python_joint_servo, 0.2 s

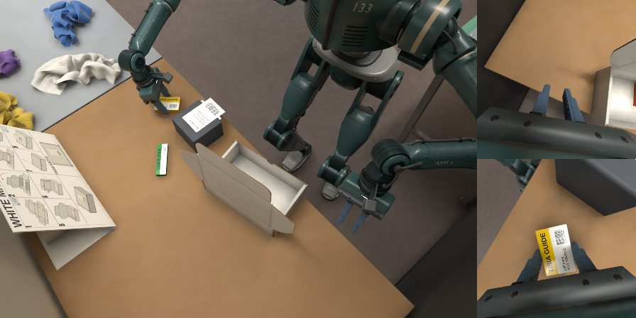R joints 75 58 -88 72 100 -83 -116, 479 -386 19, -15 21 -97, 79 61 1, 55. L joints 59 66 -56 115 60 -79 47, 501 320 135, 48 3 -88, 4 -100 -1, 26. Torso joints 362. Base. Camera 856 346 1001, -33 -35 -88, -65 76 -7
right.servo_j([1.305, 1.018, -1.542, 1.261, 1.742, -1.445, -2.024])
right.gripper.move(0.055)
left.servo_j([1.023, 1.159, -0.983, 2.005, 1.043, -1.387, 0.818])
left.gripper.move(0.026)
torso.move(0.362)
base.move(0.000, 0.000, 0.000)

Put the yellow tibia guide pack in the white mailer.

right.servo_j([1.308, 1.020, -1.540, 1.265, 1.742, -1.449, -2.021])
right.gripper.move(0.052)
